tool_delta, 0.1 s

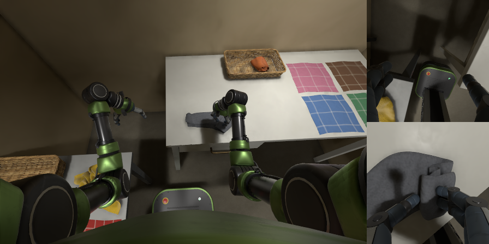R 216 822 439, 18 98 -11, 83 -22 -52, 26, tips 0 -22 145, 12 21 146, -12 21 146. L -263 716 396, 0 100 0, 97 0 22, 116, tips 0 67 145, 12 -66 147, -12 -66 147. Base. Head -3 62. Camera 1663, 0 88 47, 100 0 0

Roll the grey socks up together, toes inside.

R499494497520500500507t500496500i500504500m500504500 L500500500500500500499t500500500i500500500m500500500 B500500500
